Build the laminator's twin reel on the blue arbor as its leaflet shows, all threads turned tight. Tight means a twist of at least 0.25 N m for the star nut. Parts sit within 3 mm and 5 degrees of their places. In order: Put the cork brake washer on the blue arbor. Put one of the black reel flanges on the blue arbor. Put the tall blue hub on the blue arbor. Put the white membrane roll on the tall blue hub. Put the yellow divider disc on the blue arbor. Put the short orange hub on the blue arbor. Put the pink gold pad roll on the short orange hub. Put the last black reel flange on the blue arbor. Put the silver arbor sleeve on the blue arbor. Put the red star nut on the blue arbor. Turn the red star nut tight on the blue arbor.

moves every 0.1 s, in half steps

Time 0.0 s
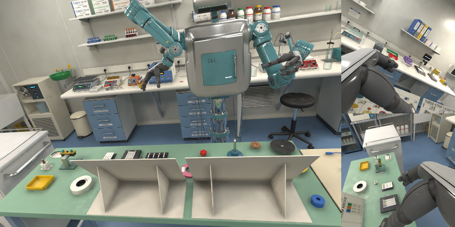C528 R465587489468571437423520561096t515488623i521606624m504606625e460500530 L594569440404524486487507599096t515512623i521394624m504394625e643612522

hold
hold
R495496498497504499500
R486492498492510497500
R476488496486516493500
R467482495481524491500
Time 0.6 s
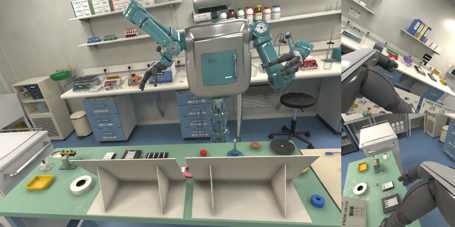C528 R462585488465568435429527566096t515488623i521606624m504606625e458500533 L594569440404524486487507599096t515512623i521394624m504394625e643612522

R457478498475530489500
R450476497470536487500e468504550
R445476499466542483500e465508558
R439478502462546480500e459516565
R434482506460550476500e455528569
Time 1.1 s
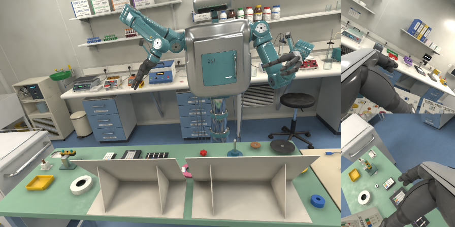C528 R447578488450554433462556573096t515488623i521606624m504606625e448503547 L594569440404524486487507599096t515512623i521394624m504394625e643612522

R434488509457554474500e453540570
R435496508454558468500e452552568
R440506508455558464500e453564566
R447516505456558461500e457576559
R457530498458558456500e464584545
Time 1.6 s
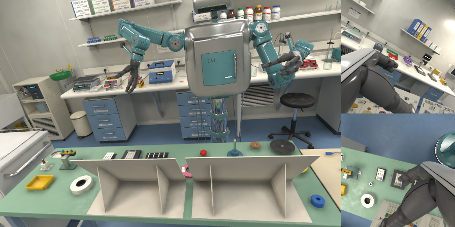C528 R431579490434549443521585549096t515488623i521606624m504606625e436518564 L594570440404524486487507599096t515512623i521394624m504394625e643612522

R473540488460558452500e467596533
R488546475461554450500e473604517
R508552459465550448500e479608498
R529552443470546445500e488610479
R549548429474540444500e495602456
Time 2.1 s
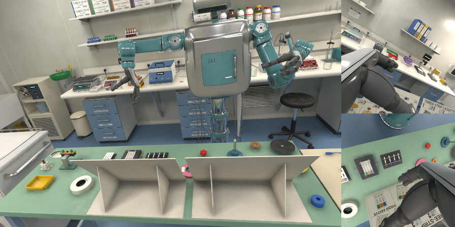C528 R432593480439566457573569502096t515488623i521606624m504606625e429545566 L594569440404524486487507599096t515512623i521394624m504394625e643612522

R566540414477534445500e505590445
R586524401480528447500e515576423
R603510398486522451500e523562410
R616492394488516455500e531544400
R626478396491510460500e537526399
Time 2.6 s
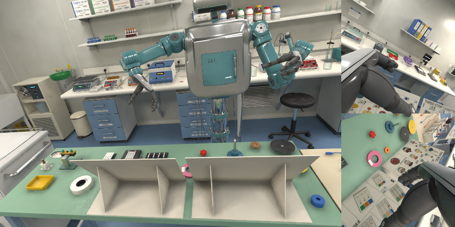C528 R456597457461582459592532478096t515488623i521606624m504606625e434564545 L594570440404524486487507599096t515512623i521394624m504394625e643612522

R631464402493506466500e543510398
R633450412495504469500e549496400
R634442423497502475500e553482405
R630436433497502479500e555470413
R623434446497500484500e553462425
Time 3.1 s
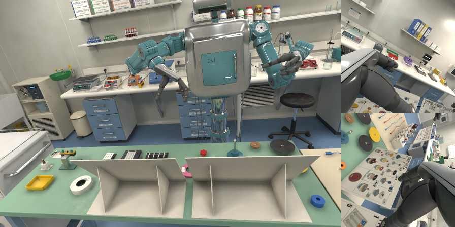C528 R495583434483589458596506473096t515488623i521606624m504606625e448562519 L594570440404524486487507599096t515512623i521394624m504394625e643612522

R614434456497500488500e555456433
R603436466497500493500e553452443
R594440474e551452452
R582448482497500497500e546458461
R568454486e537462474
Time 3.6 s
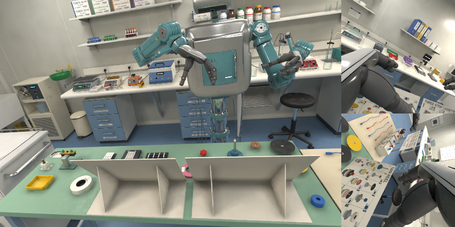C528 R521567426487589456596501473096t515488623i521606624m504606625e462550505 L594570440404524486487507599096t515512623i521394624m504394625e643612522

R555464490497500499500e534468478
R541470494e527472483
R530480497497500499500e517482490
R517488499e507492497
Re502494499
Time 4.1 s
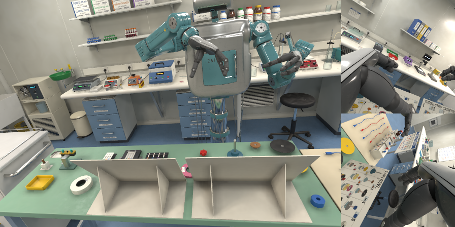C528 R529561425487588455596500473096t515488623i521606624m504606625e468544501 L594569440404524486487507599096t515512623i521394624m504394625e643612522

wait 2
R500500500
hold
L498500501
L490496502497504497500
L471490509490512493500
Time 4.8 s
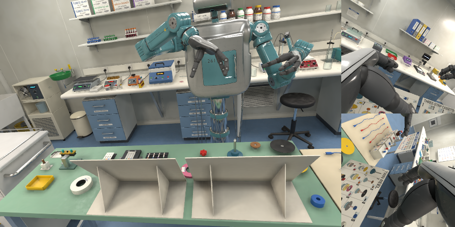C528 R529561425488588455596500473096t515488623i521606624m504606625e468543501 L593569440404524487488508599096t515512623i521394624m504394625e643612522

L452482515484520490500
L432474525478528486500
L415470535471536480500e498474463
L401470548464542475500e502466457
L394474562457548474500e500462452
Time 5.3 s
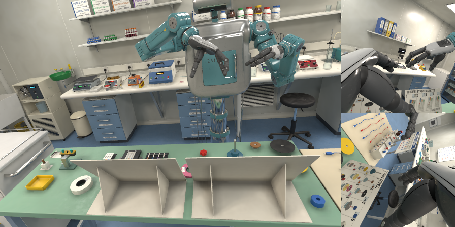C528 R529561425488588455596500473096t515488623i521606624m504606625e468543501 L572563450409541508523532592096t515512623i521394624m504394625e642607514

L393480574452554472500e498456448
L395490582448558469500e497448446
L402502589446562468500e496440444
L414518595446564468500e497436446
L428532593446566468500e499430450
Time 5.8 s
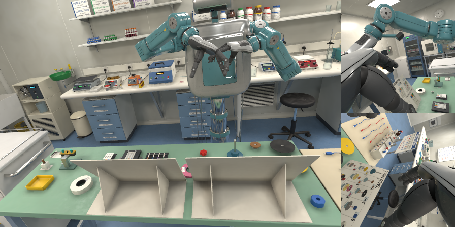C528 R529561425487588455596500473096t515488623i521606624m504606625e468543501 L549564470432570523570551550096t515512623i521394624m504394625e641593500

L447544586446566468500e501426453
L465554578449564471500e503424459
L482562566454562473500e503424463
L499566551459558473500e504424470
L512568536464554475500e506424475
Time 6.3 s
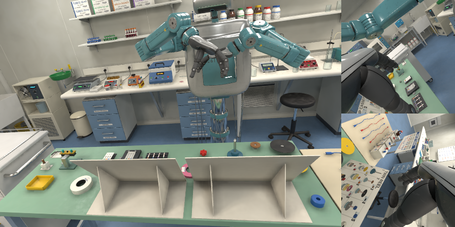C528 R529561425488588455596500473096t515488623i521606624m504606625e468543501 L542581490470594513592532476096t515512623i521394624m504394625e642573489

L524564524469548477500e509426481
L530558513475542479500e504432485
L535550504481536482500e507438490
L536542497484530485500e508444494
L536536492487526486500e507452497
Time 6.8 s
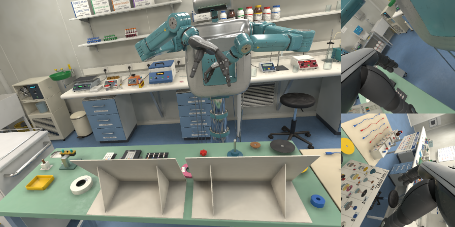C528 R529561425488588455596500473096t515488623i521606624m504606625e468543501 L551595491489599501581510442096t515512623i521394624m504394625e644556486

L533528491491520489500e501460497
L527520492494514492500e502468499
L519514493495510494500e504478500
L512508497e500486500
L505504497499502498500
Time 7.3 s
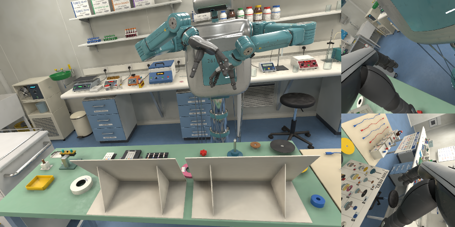C528 R529561425488588455596500473096t515488623i521606624m504606625e468543501 L557599490494600497575502434096t515512623i521394624m504394625e645549486

hold
hold
hold
hold
B503502509
B509505524
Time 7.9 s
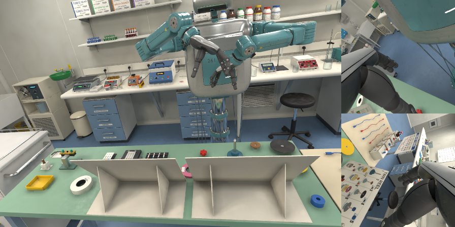C528 R530561425488588455596499474096t515488623i521606624m504606625e469543500 L558599489495600497575502434096t515512623i521394624m504394625e646549486

B516509541
R506502493501500502500 B521512554
B523514562
B523515563
B521513557
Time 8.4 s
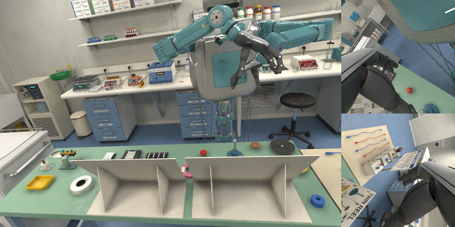C528 R567561409497588453600500494096t515488623i521606624m504606625e492543471 L581599478495600496587502451096t515512623i521394624m504394625e668549493

B517510546
B512507531
B505503514
hold
hold
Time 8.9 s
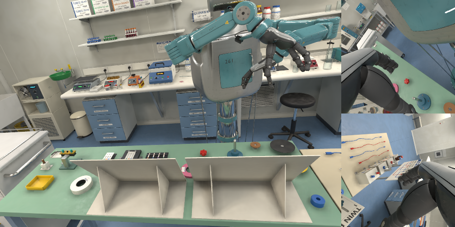C528 R586561405501588453600500504096t515488623i521606624m504606625e505543458 L593599475496600496592502460096t515512623i521394624m504394625e678549498

hold
hold
hold
hold
hold
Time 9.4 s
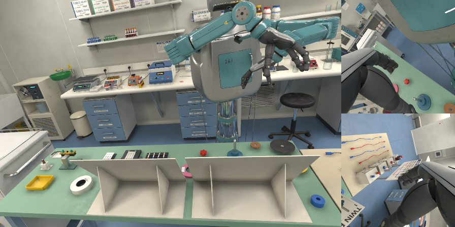C528 R586561405502588453600500504096t515488623i521606624m504606625e505543458 L593599474496600496592502460096t515512623i521394624m504394625e678549498

hold
hold
hold
R500504500 L500504500e500514500
R500512500e505524497 L500512500e500536500
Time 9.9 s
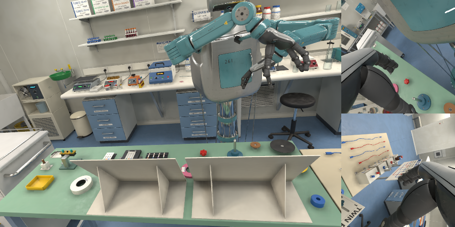C528 R586562405502588453600500504096t515488623i521606624m504606625e505543458 L593600475496600496591502460096t515512623i521394624m504394625e678550498

R500524500e506540495 L500522500e500554500
R501532497e506548495 L500530500e499562498
R499540498e504552494 L500540500e499568498
R500546500e504558494 L500546500e499572498
R500548500e502558495 L500548500e498570496
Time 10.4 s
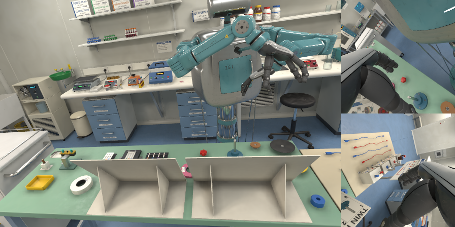C528 R586572405502588453600500504096t515488623i521606624m504606625e506556457 L593610474496600496592502460096t515512623i521394624m504394625e678566498

R500550500e504558494 L499550498e498568496
R500542500e504552494 L500542500e498560496
R500540500e502546495 L500540500e500554496
R500540500e501546493 L500540500e500554496
R500542500e503548492 L500540500e499556494
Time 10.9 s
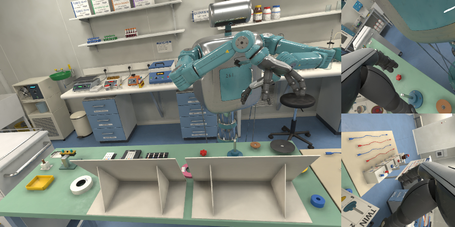C528 R586584405502588453600500504096t515488623i521606624m504606625e506570456 L593621474496600496592502460096t515512623i521394624m504394625e678582497

R501542497e503550492 L500542500e499556494
R501544497e503552492 L500546500e499558494
R500546500e501554493 L500546500e499558494
R500544500e501550493 L500544500e499556494
R500542500e501548493 L500540500e499552494
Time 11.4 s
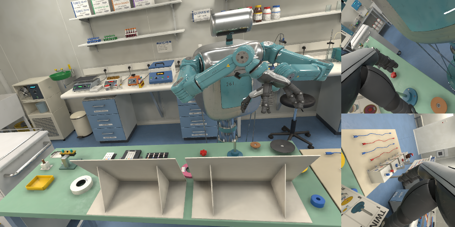C528 R586595404502588453600500504096t515488623i521606624m504606625e507584454 L593633474496600496592502460096t515512623i521394624m504394625e678597496

R500540500e501546493 L500540500e499550494
R500536500e500542491 L500536500e500546491
R500538500e502546490 L500538500e500550491
R500544500e502550490 L499542498e500554491
R500544500e502550490 L500542500e500554491
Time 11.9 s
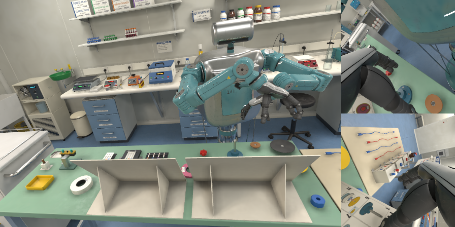C528 R586606404502588453600500504096t515488623i521606624m504606625e507596451 L593643474496600496592502460096t515512623i521394624m504394625e678611494

R499542498e501548488 L500542500e500554491
R500544500e501550488 L500544500e500556491
R500544500e501550488 L500544500e500556491
R500542500e501550488 L500542500e500556491
R500540500e501550488 L500542500e499554489
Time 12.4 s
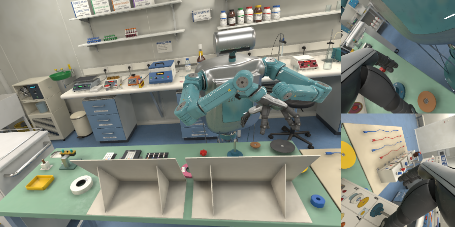C528 R586616404502588453600500504096t515488623i521606624m504606625e507610449 L593653474496600496592502460096t515512623i521394624m504394625e678625491

R500542500e501550488 L500542500e499556489
R498540501e501550488 L500542500e499556489
R498538501e503550488 L500540500e499554489
R501534502e505546487 L499534503e499552487
R501526502e506540484 L499526503e498546486
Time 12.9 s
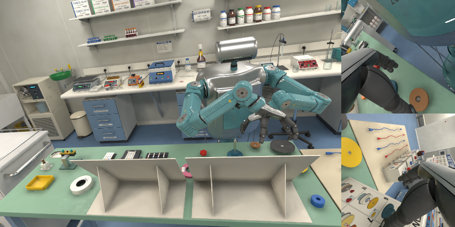C528 R586627405502588453600500504096t515488623i521606624m504606625e507623445 L593665475496600496592502460096t515512623i521394624m504394625e678640488

R501516502e504528489 L500518500e498534490
Re505514496 Le497518497
hold
R498502501
hold
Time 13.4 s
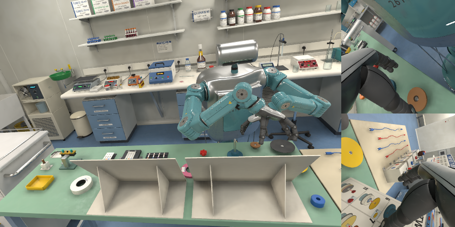C528 R586628405502588453600500504096t515488623i521606624m504606625e508626444 L593666474496600496592502460096t515512623i521394624m504394625e677644487

hold
hold
L501516497t500496501i500504501m500504500
L501534493t500490501i500510501m500510500
L501552488t500489501i500512501m500512500
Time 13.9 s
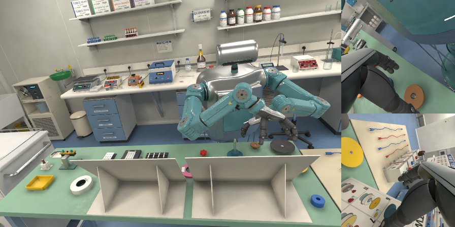C528 R586628405502588453600500504096t515488623i521606624m504606625e508626444 L593671473496600496591502460089t515505624i521402626m504400625e678646488

L502562486t500488500i500512500m500512500
L502558490t500489500i500510500m500512500
L501544497t500490501i500506501m500503500
L500522500t500497500i500501500m500501500
Lt500497500i500501500m500501500
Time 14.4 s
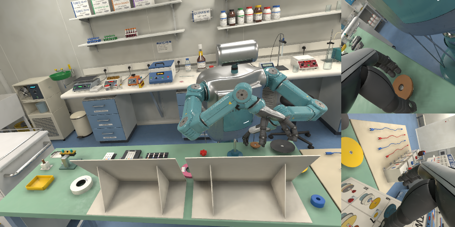C528 R586628405502588453600500504096t515488623i521606624m504606625e508626444 L593681472496600496592502460066t515492625i521413626m504410625e678652491

Lt501484498i500510499m500507499
Lt499500500i500500499m500502500
Lt500494500i500504500m500504500
Lt499502500m500500501
Lt500502500i500501500m500503500
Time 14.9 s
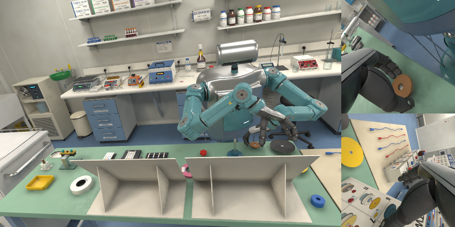C528 R586628405502588453600500504096t515488623i521606624m504606625e508626444 L593681472496600496592502460054t515486625i521418626m504415625e678652492

Lt500501500i500502500m500504500
Lt500497500i500502500m500502500
Lt500498500m500502500
hold
Lt500495500i500504500m500503500
Lt500499500i500501500m500501500
Lt500496500i500503500m500502500
Lt500492499i500505499m500502499
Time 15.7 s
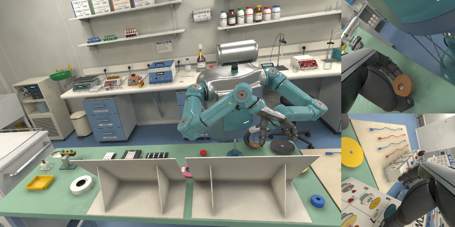C528 R586628405502588453600500504096t515488623i521606624m504606625e508626444 L593681472496600496592502460048t515484625i521421626m504420625e678652492

hold
Lt500490498i500507499m500503499
Lt501492499i500506500m500503500
hold
Lt501494499i500505499m500502500
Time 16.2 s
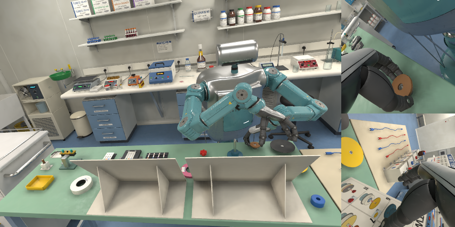C528 R586628405502588453600500504096t515488623i521606624m504606625e508626444 L593681472496600496592502460046t515483624i521423626m504421625e678652492

L500498500t500496500i500503500m500501500
L500488500t500497500i500502500
L500474500t500498500
L500454500i499501500
L499440498t500498500m499500500
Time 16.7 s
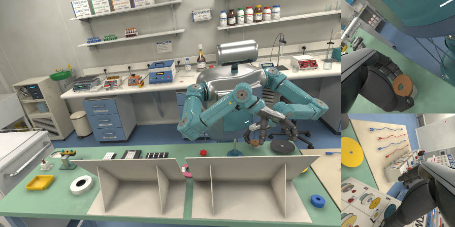C528 R586628405502588453600500504096t515488623i521606624m504606625e508626444 L593676472496600496592502460047t515484625i521422626m504421625e678649490

L499446498m500499500
L500464500
L500482500t500497500m501501500
Lt500495500i500503500m500502500
L500500500t500494499i500504499
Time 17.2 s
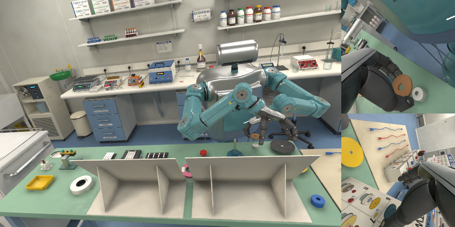C528 R586628405502588453600500504096t515488623i521606624m504606625e508626444 L593668472496600496592502460047t515484625i521422626m504421625e677645487

Lt500495499
Lt500496499i500503499
L492496497500498500500t500498500i500502500
L479488492500494500500t500497500
R500500500 L458474484500488500500t500495500i500503500
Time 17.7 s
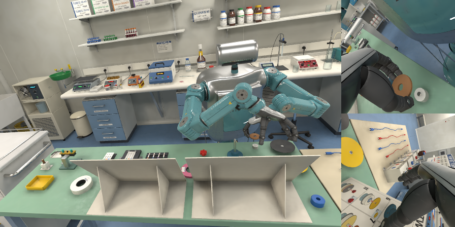C528 R586628405502588453600500504096t515488623i521606624m504606625e508626444 L592667471496600496592502461047t515484624i521422625m504421625e675645486

L434460476501480502500
L418448470501476502500
L411444469500474500500t500497500
L409450469498472501500i500502500
L411466470498472501500t500498500
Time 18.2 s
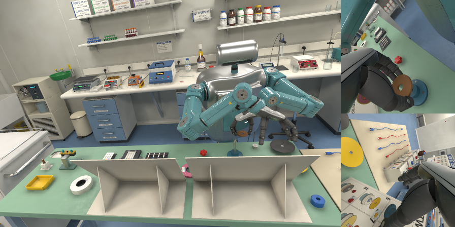C528 R586628405502588453600500504096t515488623i521606624m504606625e508626444 L573655464497600496598502479047t515484625i521422625m504421625e658636476

L434490477499476503500m500501500
L468518488499486503500
L492526497499494503500i500501500
L501516502498498501500
Lt500498500
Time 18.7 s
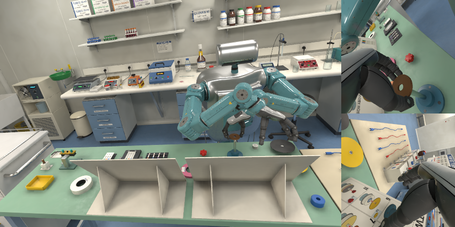C528 R586628405502588453600500504096t515488623i521606624m504606625e508626444 L562656460496600495600503493047t515484625i521422626m504421626e652635474

hold
hold
L502506499499500498500
L502512499497500497500e504496498
L502518499
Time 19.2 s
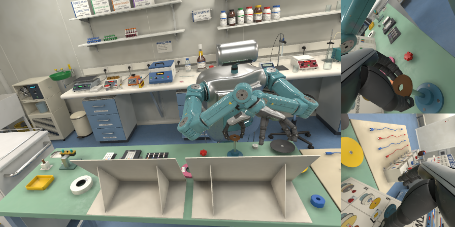C528 R586628405502588453600500504096t515488623i521606624m504606625e508626444 L563658460498600493600502493048t515484625i521422626m504421626e652635474

L502520499
L500524500
L500528500
L500540500
L500550500
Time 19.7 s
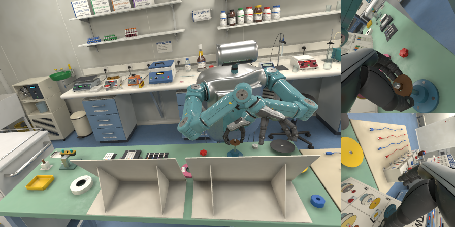C528 R586628405502588453600500504096t515488623i521606624m504606625e508626444 L563666460498600493600502493048t515484625i521422626m504421626e653639476

L500556500
L500560500
L500550500
L500536500t500499500m500501500
L500520500i500501500m500501500
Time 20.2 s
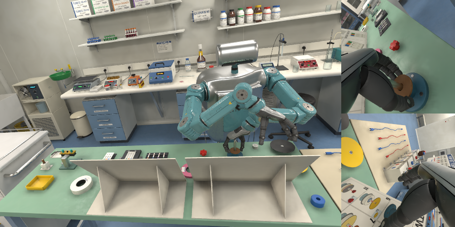C528 R586628405502588453600500504096t515488623i521606624m504606625e508627444 L563678460498600493600502493048t515484625i521422626m504421626e654646479

Lt500501500i500499500m500499500
Lt500501500i500498500m500498500
Lt500502500i500497500m500497500
Lt500503500i500497500m500497500
Lt500506500i500494500m500494500
Lt500506500m500496500
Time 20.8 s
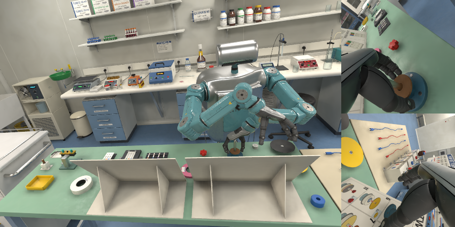C528 R586628405502588453600500504096t515488623i521606624m504606625e508627444 L563679460498600493600502493055t515488625i521418626m504417626e654647479

hold
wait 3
L500498500
hold
L500498500
L500498500
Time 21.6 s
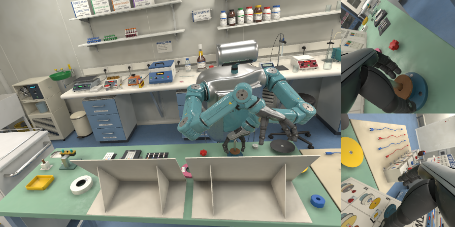C528 R586628405502588453600500504096t515488623i521606624m504606625e508627444 L563678460498600493600502493062t515492625i521415626m504415626e654647479

hold
hold
hold
L500484500t500507500i500493500m500493500
L505470496500496500500t500513500i500487500m500487500
